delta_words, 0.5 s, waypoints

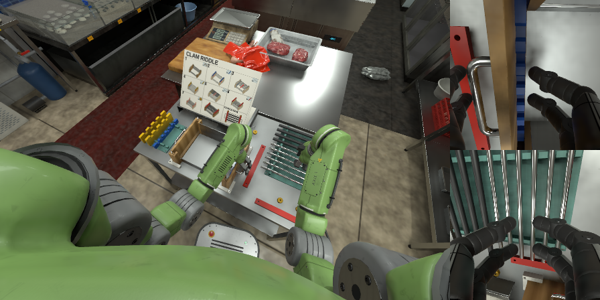R 333 639 322, 12 96 25, -42 27 -86, 18, tips 18 -17 146, 18 17 146, -18 17 146, -18 -17 146. L 46 735 345, -1 100 1, -89 -2 46, 69, tips 18 11 146, 18 -74 145, -18 -74 145, -18 11 146. Base. Head 13 60. Camera 786, 0 87 50, 100 0 0

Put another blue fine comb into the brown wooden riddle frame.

R right 0 close 1t500500500i500500500m500500500r500500500 L up 33 tipaway 0 open 14t500500500i500485494m500484493r500499499 B500500500 E499499
